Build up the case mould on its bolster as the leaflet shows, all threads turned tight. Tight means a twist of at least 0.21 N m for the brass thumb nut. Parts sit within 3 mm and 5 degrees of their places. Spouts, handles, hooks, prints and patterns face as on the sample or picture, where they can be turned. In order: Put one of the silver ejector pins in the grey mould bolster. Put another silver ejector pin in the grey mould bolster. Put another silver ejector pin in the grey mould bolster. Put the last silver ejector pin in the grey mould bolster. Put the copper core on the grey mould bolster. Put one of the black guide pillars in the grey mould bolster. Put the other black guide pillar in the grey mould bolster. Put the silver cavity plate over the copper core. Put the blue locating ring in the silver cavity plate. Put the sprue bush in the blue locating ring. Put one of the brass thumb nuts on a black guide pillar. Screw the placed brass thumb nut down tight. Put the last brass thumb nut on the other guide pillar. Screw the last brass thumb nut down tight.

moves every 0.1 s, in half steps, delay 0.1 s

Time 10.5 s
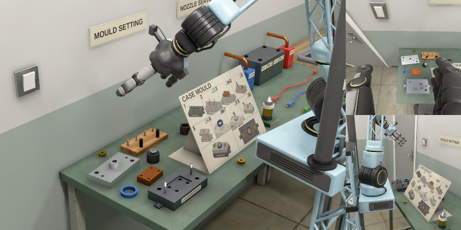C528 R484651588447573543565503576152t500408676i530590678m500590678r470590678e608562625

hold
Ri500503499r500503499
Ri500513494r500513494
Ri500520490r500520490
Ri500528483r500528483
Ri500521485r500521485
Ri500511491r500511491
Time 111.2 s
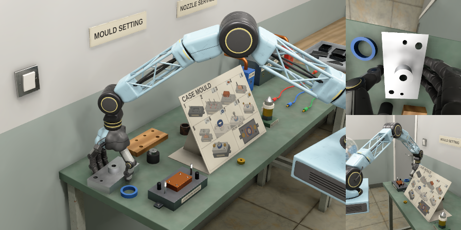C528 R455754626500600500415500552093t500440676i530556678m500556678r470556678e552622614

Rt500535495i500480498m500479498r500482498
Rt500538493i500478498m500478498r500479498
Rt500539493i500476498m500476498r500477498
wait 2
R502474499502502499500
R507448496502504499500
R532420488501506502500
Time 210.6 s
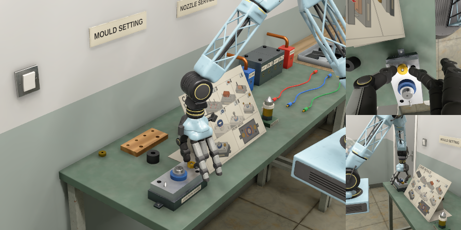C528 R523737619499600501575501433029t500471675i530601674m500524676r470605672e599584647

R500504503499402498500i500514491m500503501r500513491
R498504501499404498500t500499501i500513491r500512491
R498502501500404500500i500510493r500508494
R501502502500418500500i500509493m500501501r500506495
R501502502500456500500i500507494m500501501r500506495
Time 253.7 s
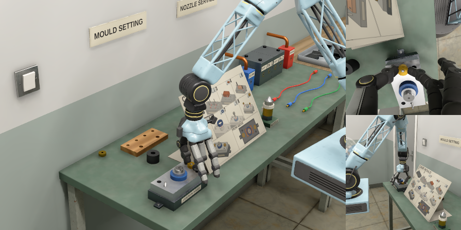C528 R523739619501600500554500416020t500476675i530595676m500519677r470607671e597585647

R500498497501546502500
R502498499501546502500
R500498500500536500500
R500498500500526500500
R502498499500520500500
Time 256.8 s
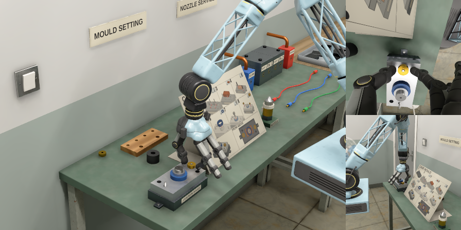C528 R523738620500600500590500456035t500470676i530624657m500528678r470624658e598589655

R500504503500404500500
R501502502500432500500
hold
R502500499500496500500
hold
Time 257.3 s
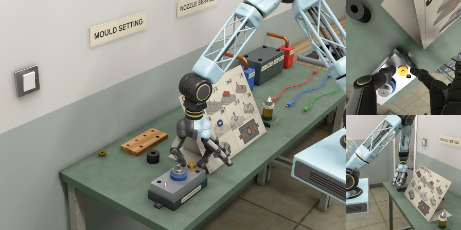C528 R523739620500600501600500504035t500470676i530624657m500528678r470625657e599593663

hold
R502502499t500501500m500499500
R500502497t500505500m500495500
Rm500494500
Rt500505500m500494500
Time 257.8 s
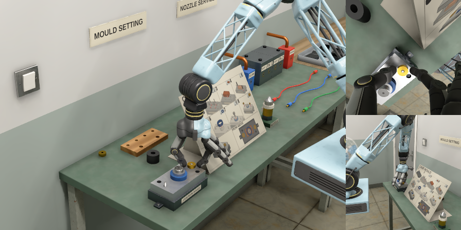C528 R522739620500600500600500503029t500472676i530624657m500524678r470625657e598593663

Rt500501500m500494500
Rt500508498i500499501m500488496r500499501
R502502499500494500500t500524490i500495504m500466483r500494505
R500502500500486500500t500537481i500493506m500449467r500493506
R500502500500470500500t500540478i500492506m500445462r500492506
R502500499500456500500i500492506r500492506
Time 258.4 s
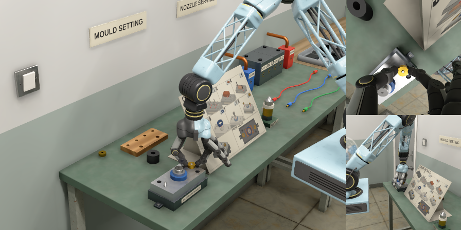C528 R522739621500600501599500515021t500476675i530618662m500520677r470618663e599594665

R503500497500448500500i500492506r500492506
R503500497499448498500i500492505r500492505e501532541
R503500497499456498500i500492505r500492505e502542554
R503500500500468500500t500538480i500492505r500492505e502542551
R503500500501482502500i500492505r500492505
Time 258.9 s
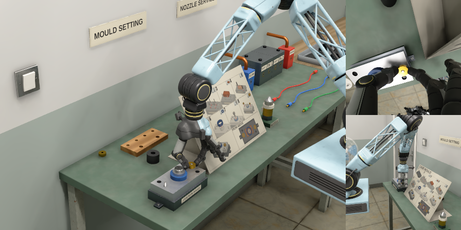C528 R522739620500600500585500552020t500476675i530606671m500519677r470606671e599602675

Ri500492504r500492505
Ri500492504r500494503
hold
R503500500500498500500
R503500500500506500500i500498501r500498500
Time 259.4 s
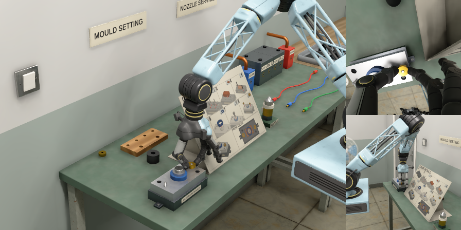C528 R522739620500600501584500554020t500476675i530596676m500520677r470597675e599603676

R503500500500520500500
R502500499500540500500r500498501
R503500497500558500500e499480477
R503500497500568500500
R502500499500566500500
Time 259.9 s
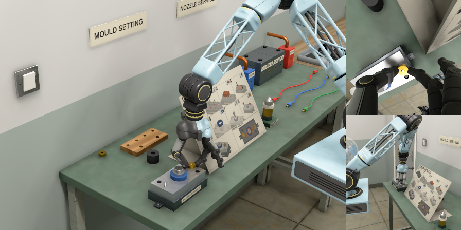C528 R523739620500600500599500516021t500476675i530595676m500520677r470595676e598599671

R500500500500498500500
hold
hold
hold
hold
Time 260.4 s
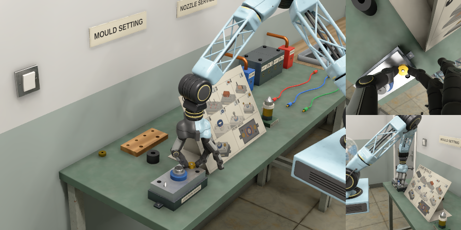C528 R522739620500600501598500517020t500476675i530595676m500520677r470595677e598599671

R500500500500510500500
R500500500500520500500
hold
R500500500500506500500
hold
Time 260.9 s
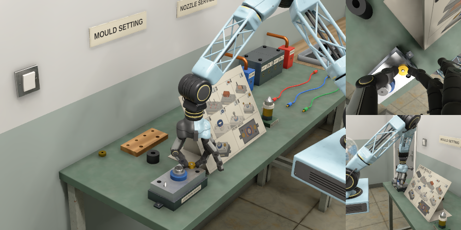C528 R522739620501600500600499509021t500476675i530595676m500520677r470595677e598598670

hold
R500500500501524502500
R500500500501546502500
R502500499500556500500
R501500504500554500500
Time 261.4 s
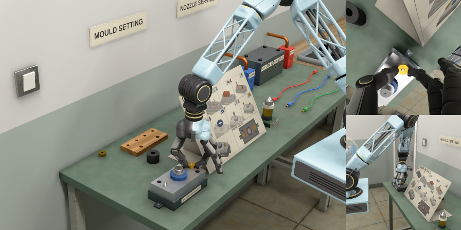C528 R522739618500600500599500483019t500477674i530595676m500518677r470595677e598595665

R502498509500534500500
hold
R503500513
hold
Rt500529486m500458475
R504498510t500510496m500484494
